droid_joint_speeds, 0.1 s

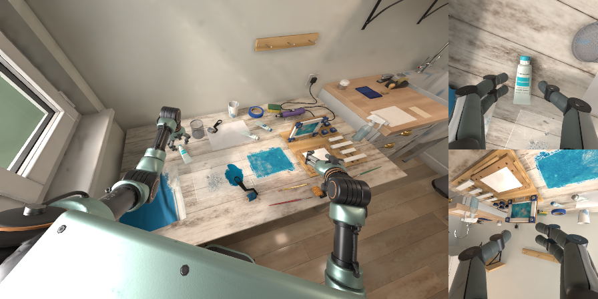R joints -5 8 128 0 -62 -91, 560 -272 233, 87 -5 -48, -2 99 -15, 40, tips 0 -29 145, 12 28 146, -12 28 146. L joints 31 16 69 9 -96 131, 591 391 73, 9 10 -99, 74 -67 0, 49, tips 0 34 145, 12 -32 146, -12 -32 146. Torso joints 751. Base. Head 14 52. Camera 126 19 726, 60 15 -79, 24 -97 0

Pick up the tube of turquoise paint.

[0.00, 0.00, 0.00, 0.00, 0.00, 0.00, 0.68, 0.000, 0.000, 0.000, 0.000, 0.000, 0.000, 0.000, 0.000, 0.000, -0.04, -0.05, -0.15, -0.04, 0.19, 0.00, 0.61, 0.000, 0.000, 0.000, 0.000, 0.000, 0.000, 0.000, 0.000, 0.000, 0.000, 0.000, 0.000, 0.00, 0.00, 0.00]
